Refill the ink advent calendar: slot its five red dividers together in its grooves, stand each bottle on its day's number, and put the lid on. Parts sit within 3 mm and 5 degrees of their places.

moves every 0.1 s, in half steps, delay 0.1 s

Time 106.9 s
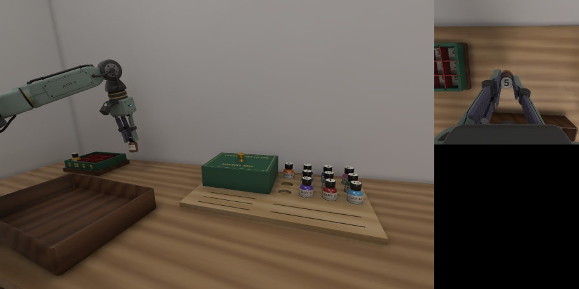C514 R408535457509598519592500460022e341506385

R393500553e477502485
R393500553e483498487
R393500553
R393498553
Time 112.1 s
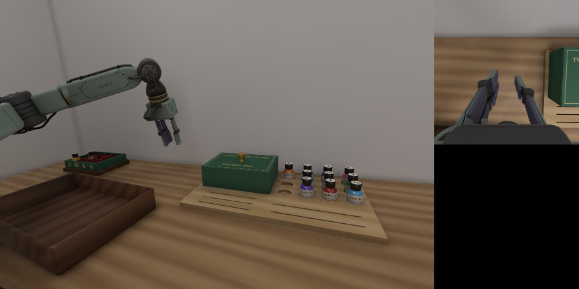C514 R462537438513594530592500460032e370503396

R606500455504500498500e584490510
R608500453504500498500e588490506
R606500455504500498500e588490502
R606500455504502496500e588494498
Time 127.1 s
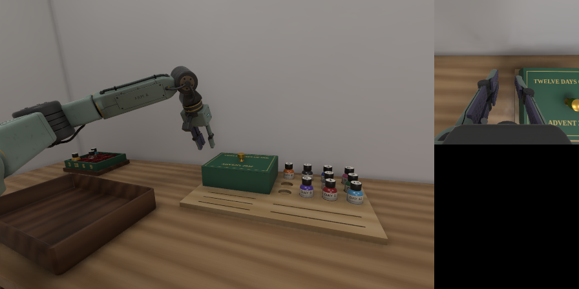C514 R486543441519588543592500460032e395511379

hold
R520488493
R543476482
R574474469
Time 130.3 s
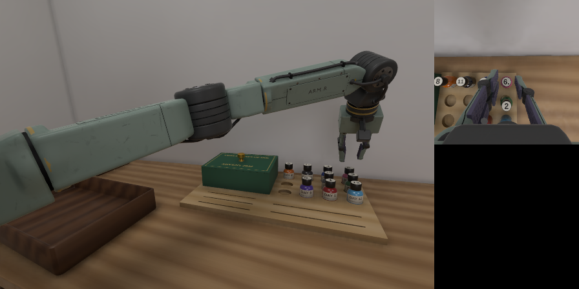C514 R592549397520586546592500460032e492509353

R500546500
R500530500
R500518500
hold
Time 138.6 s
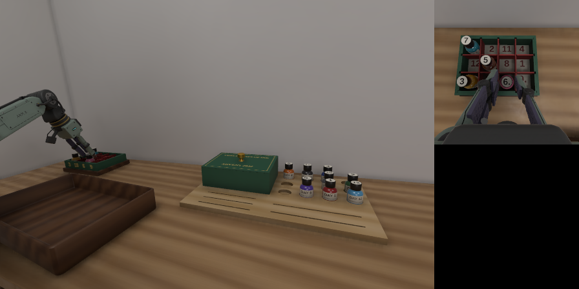C514 R359546468519587546592500461032e358520355

R583450476
R599480471
R612496467e489516487
R616500467e492512492
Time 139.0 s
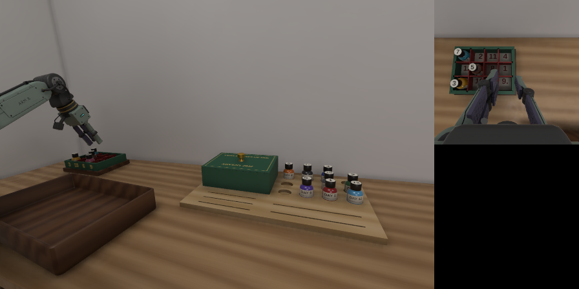C514 R377537463519587546592501461032e356520352

R614502465e498508500
R614502467e504504506
R614502467e509502512
R616500467500502498500e513500517
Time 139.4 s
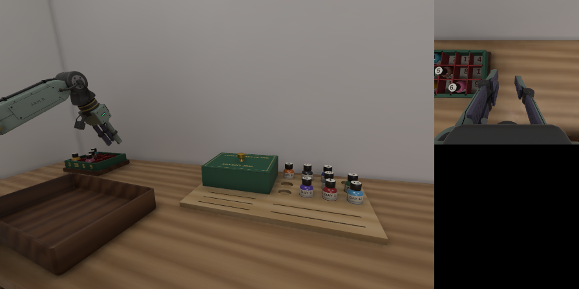C514 R400537456519587546592501461032e356521353

R612500467e517500521
R612500467e521496523
R614500467e529494531
R616500465e532492534
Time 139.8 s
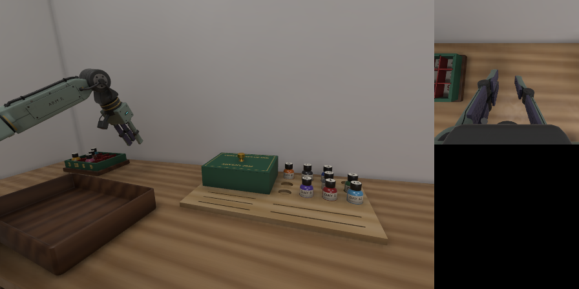C514 R423537449519586546592501461032e360520357

R612500467e536486534
R610502467e538486534
R612502467e550486540
R616498467e556486543
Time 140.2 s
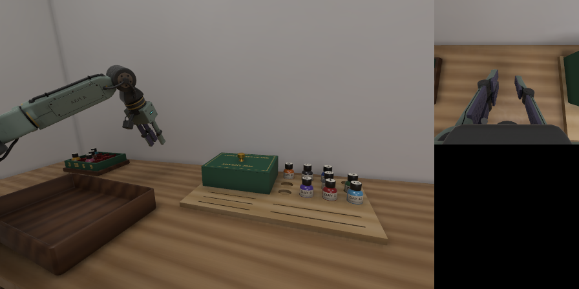C514 R447537442519587546592500461032e369517365

R614500467e558488541
R614498467e566480541
R614500465e570480539
R610500467e570484535
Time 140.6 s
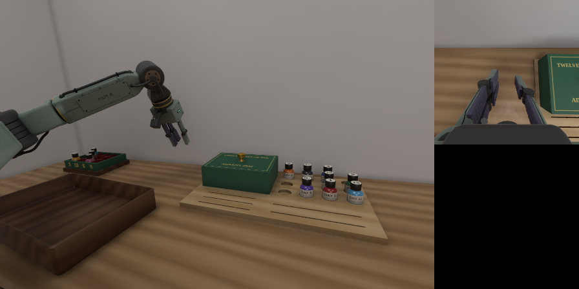C514 R470537435519587546592500461032e382514373

R612500465e577484534
R614500465e585484532
R616500465500502500500e589482528
R612500467
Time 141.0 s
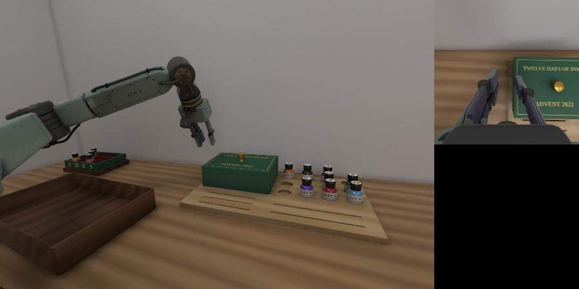C514 R493537428519587546592500460032e400510380

R614500467
R614500467e601490515
R610500467e598484507
R610498465e600486501
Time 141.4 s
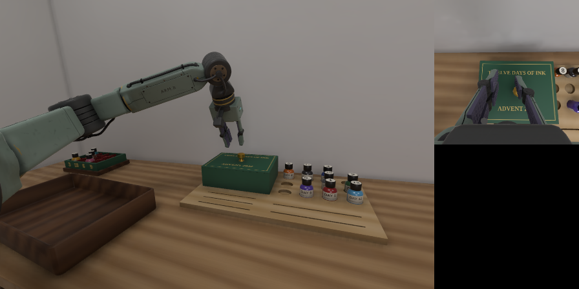C514 R517537421519587546592501460032e421507383

R614500465e604490495
R614500467e605490489
R612500467e603494483
R612500467e605494475
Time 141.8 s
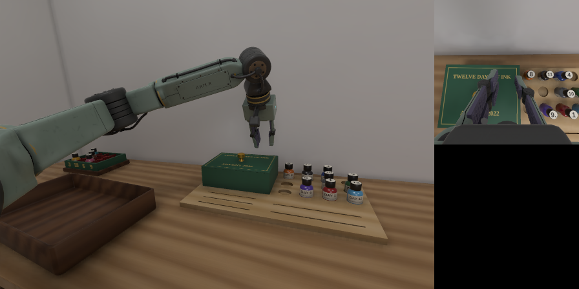C514 R540537414519587546592501460032e443505381

R612502467e606496467
R610504467e602500461
R612510467e602504453
R606518469e601506447
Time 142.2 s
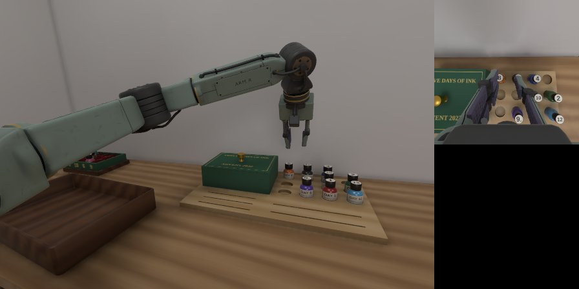C514 R563538407519587546592501460032e466505372

R585528474e578514454
R557532483e550516468
R528528493e519514487
R512520501
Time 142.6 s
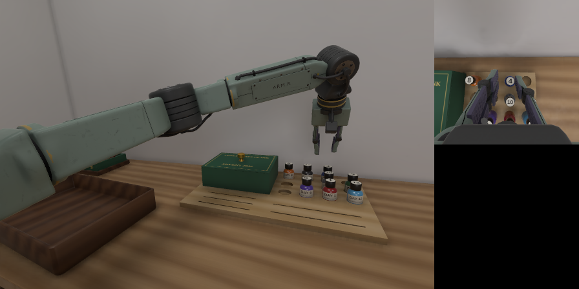C514 R578543402519587546592501460032e478507365

hold
hold
R498500500
hold
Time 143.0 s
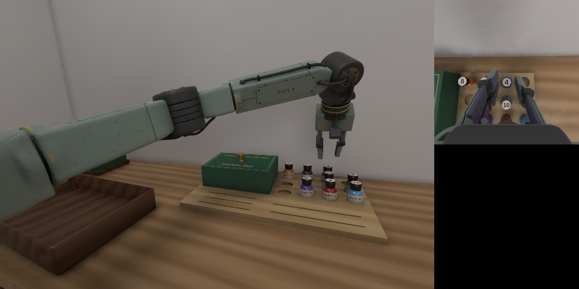C514 R579545402520587546592500460032e478508365

R500504500
R500524500
R500544500
R500552500
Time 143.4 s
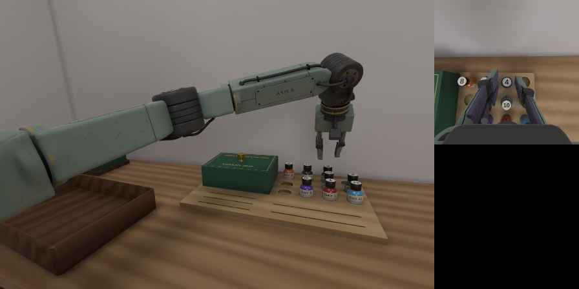C514 R579548402520587546592500460032e478510366

R500546500
R500530500
R500518500
R500506500
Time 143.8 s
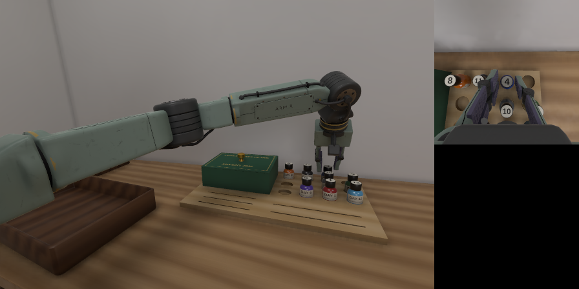C514 R579556402520587546592500460032e477514366

hold
hold
R500500500500500500480
hold
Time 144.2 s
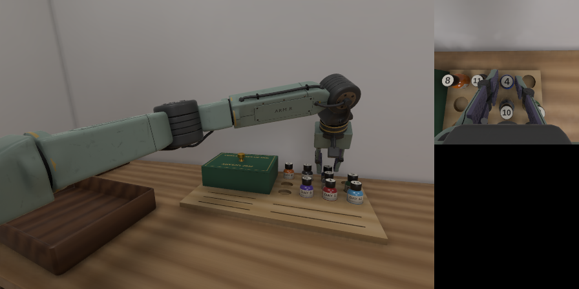C514 R579557402520587546592500460031e477514367

hold
hold
hold
hold
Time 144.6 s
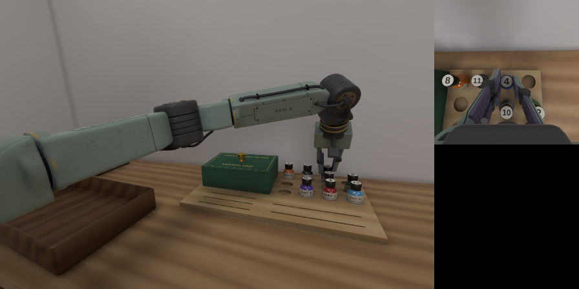C514 R579557402520587546592500460022e477514367

hold
hold
R500478500e498482498
R498452500
R492418504
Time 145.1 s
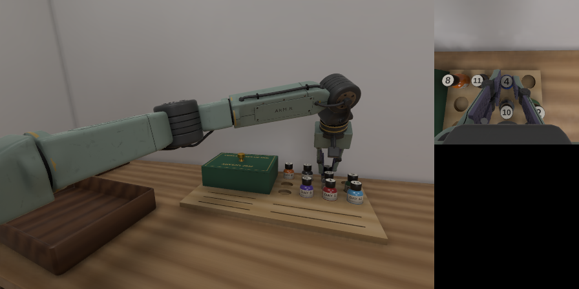C514 R579554402520586546592500460022e477511366

R480404507
R451412522e459456518
R420436532e426466539
R400468543e404482550
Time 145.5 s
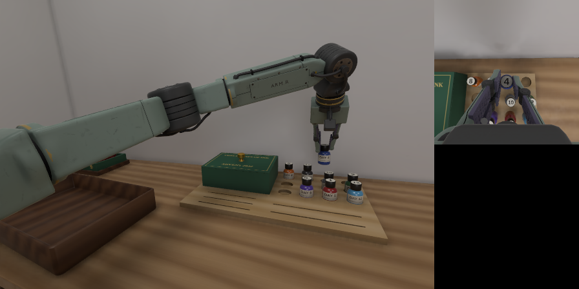C514 R572537405520586546592500460022e470503370

R392490545498500500500
R388502545
R390502545e394506535
R390502545e395504527
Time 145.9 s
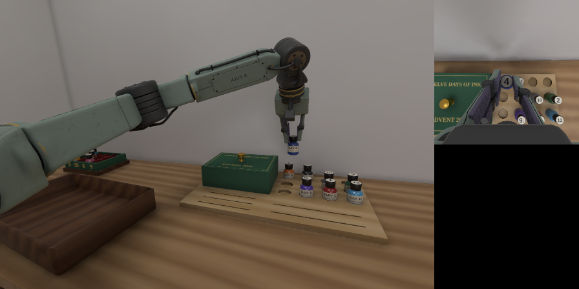C514 R550534414521586546591499460022e448504379

R386502547e395504521
R388502547
R390502545
R390502545e406514504
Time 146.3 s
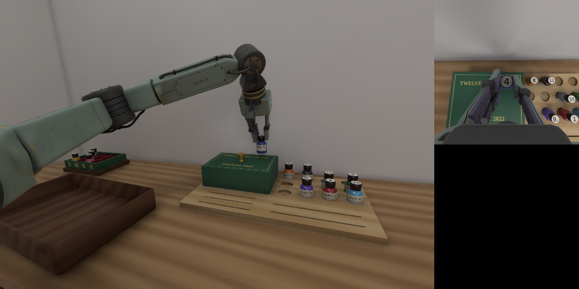C514 R527534424521586546591500460022e426506383

R388502547e406510498
R390500545e408508492
R390500545e414512488
R392500545e419512484
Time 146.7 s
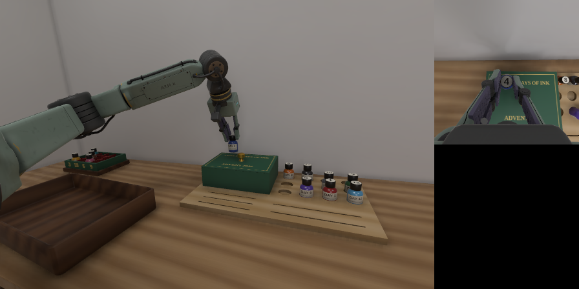C514 R504534433521586546591500460022e406508381

R390500545e421514480
R390500543e427512479
R390500545e431516477
R390500547e435514475
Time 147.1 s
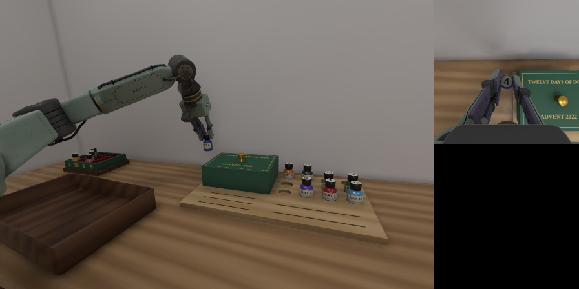C514 R482534442520587546591500460022e390512377

R392500545e443512475
R390500543500498502500e447508474
R390500543e449510472
R390500545e453510472
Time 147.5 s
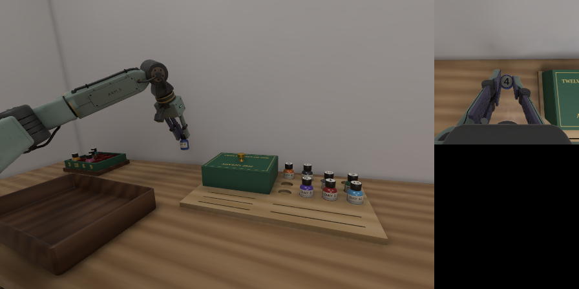C514 R459534452520587545592500460022e379514371

R390500547e459510474
R390500545e467508478
R392498543e473508481
R390500545e479504485
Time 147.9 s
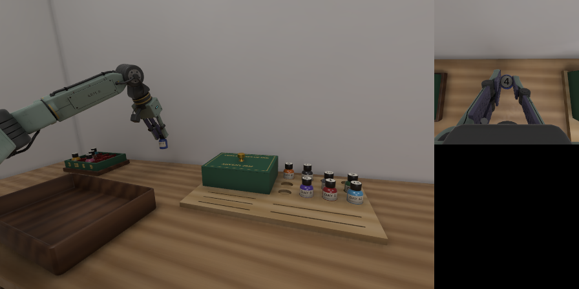C514 R436534461520587545592500460022e372516367

R390500545502498500500e481500485
R390500545e485496487
R388500545
R392498545
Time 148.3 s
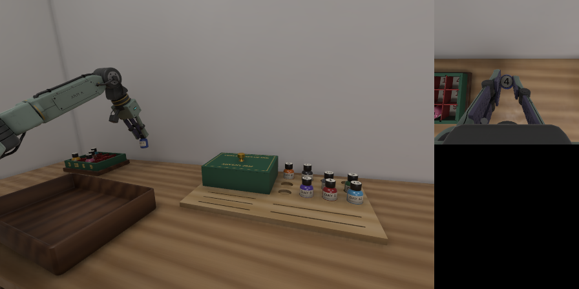C514 R413534471520587546592500460022e369515365

R394500545
R394502543
R394504543e529476519
R414504536e535470524
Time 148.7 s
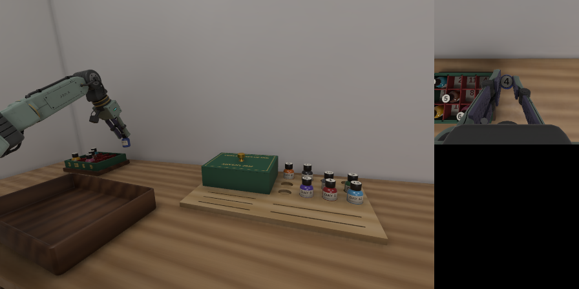C514 R390535480520587545592499460022e374513368

R435504529
R461506516
R480504509
R494502504
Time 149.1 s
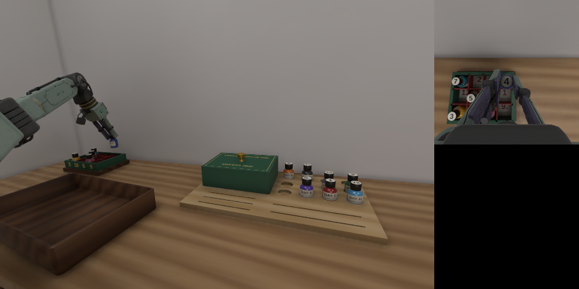C514 R378536485520587546592500461022e379509371

R500500502
hold
hold
R502522500
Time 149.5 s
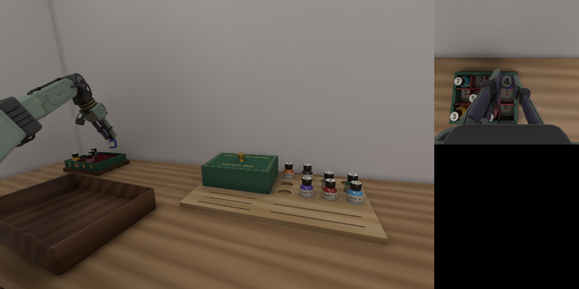C514 R378536485519587546592500461022e380509371

R502548500
R500570502
R500570500
R500554500
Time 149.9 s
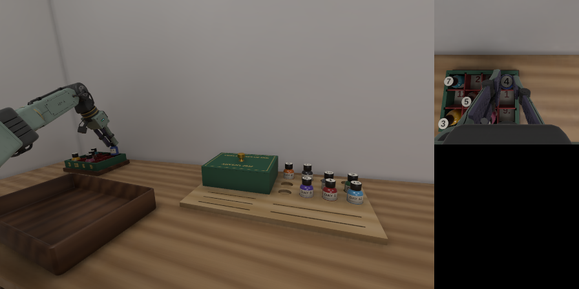C514 R378548485519587546592500461022e376517370

R500534500
R500516500
R500508498500500500510
R500504500
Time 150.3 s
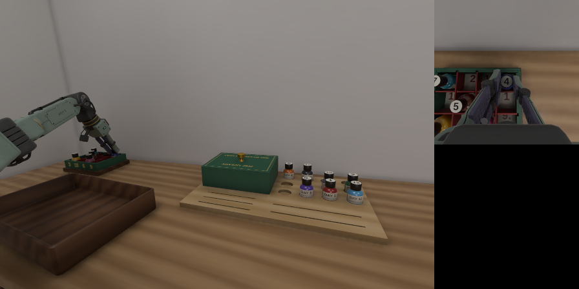C514 R378553485519586546592500461023e375521369

R498502500
hold
hold
hold
hold
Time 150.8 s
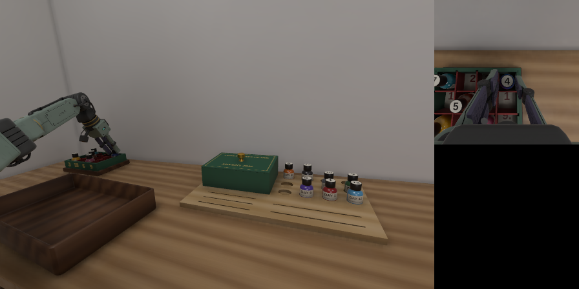C514 R378553485519587546592500461032e375521369

R500472500
R506444498e508460506
R529422487
R553426474
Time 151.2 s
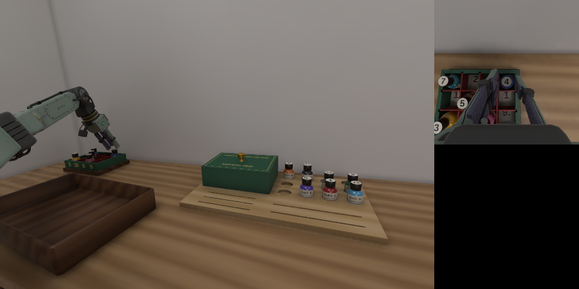C514 R380544484520586546592500461032e375515369

R578450462
R596480454e465510476
R607498449
R609502447
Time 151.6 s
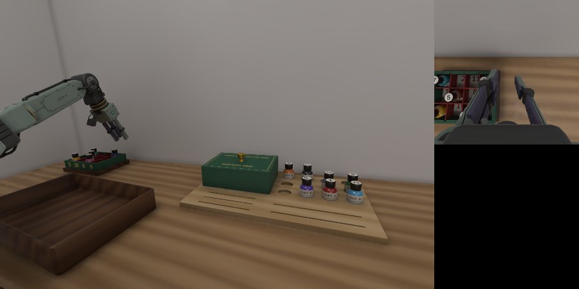C514 R398537475519586547592501461032e368516364

R607500449498502498500
R609500449e496506496
R609502449e504500504
R607502449e508498506
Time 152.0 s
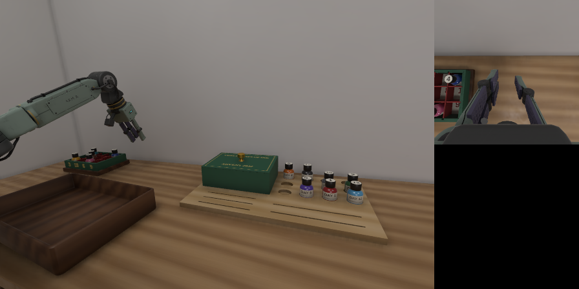C514 R420537465519587546592501461032e367518363

R611500447e515500513
R607502449e519498515
R607500449e525494519
R609500449e533490524
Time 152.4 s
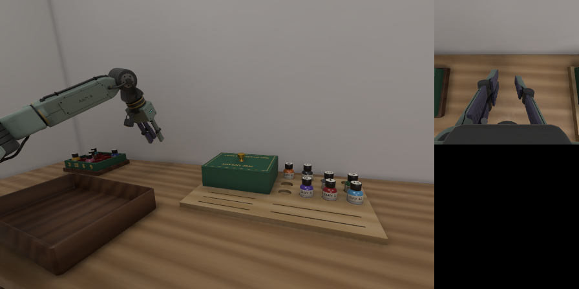C514 R442537454519587546592500461032e371517366

R606500451e535490524
R609500449e543490528
R607500449e547488528
R605500449e551490528
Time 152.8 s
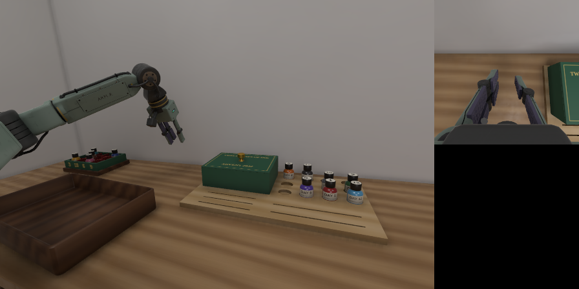C514 R464537443520587546592500461032e379515372

R607500449e557488529
R604500451e565482529
R607500449e567484527
R607500449e573484525
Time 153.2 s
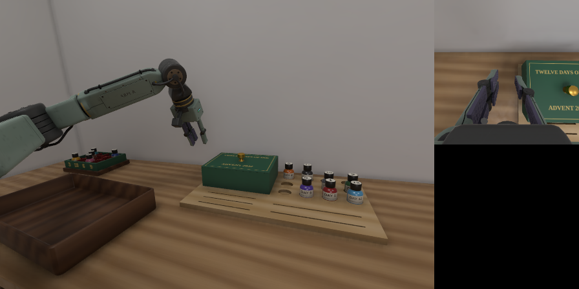C514 R486537433519587546592500461032e392512378

R607500449e579486524
R607500449e581484520
R607500449
R609500447500502500500
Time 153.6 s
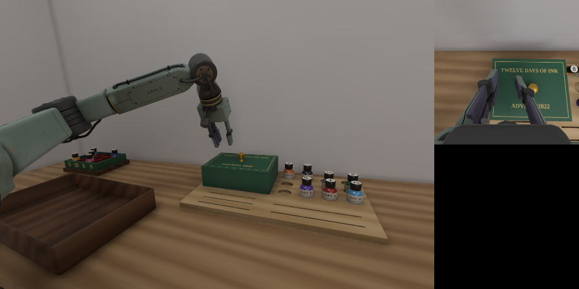C514 R508537422520587546592500460032e410509382

R605500449e594490508
R605500449e594486502
R604500451e596486496
R609500449e601488491
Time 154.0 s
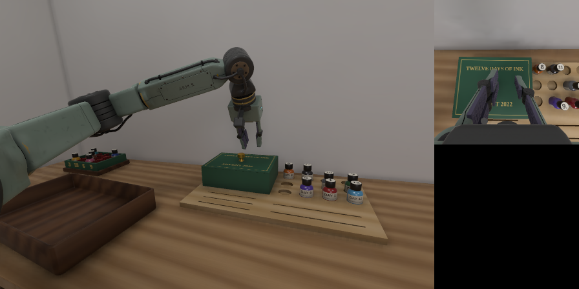C514 R530537411520587546592500460032e430506383

R607500449e599492485
R607498447e599494479
R605500447e599496473
R605500449e600494465
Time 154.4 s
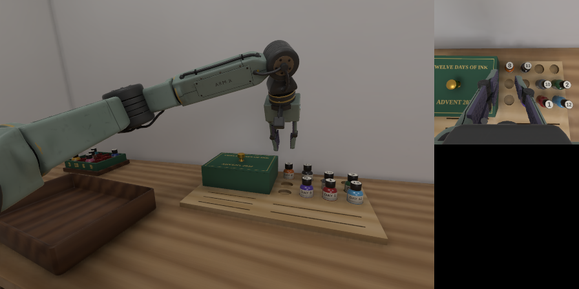C514 R552537401519587545592500460032e452504378

R609504449e602496457
R606506451e598498451
R602512451e599504445
R600518451e595508438
